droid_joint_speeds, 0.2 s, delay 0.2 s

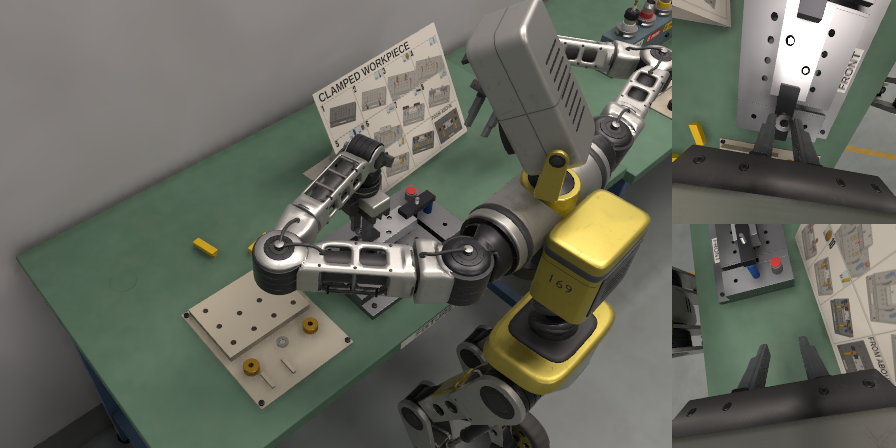R joints 100 84 -94 120 -63 75 -52, 351 -259 150, 4 50 -86, 100 -8 0, 41. L joints 94 48 -87 127 95 -93 -15, 338 151 122, 0 0 -100, -100 8 0, 22. Torso joints 408. Base. Camera -303 875 1185, 48 -48 -74, -71 -71 1

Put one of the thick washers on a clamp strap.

[0.00, 0.00, 0.00, 0.00, 0.00, 0.00, 0.00, 0.63, -0.01, 0.01, -0.01, 0.01, -0.02, 0.01, -0.01, 1.00, 0.000, 0.000, 0.000, 0.00]
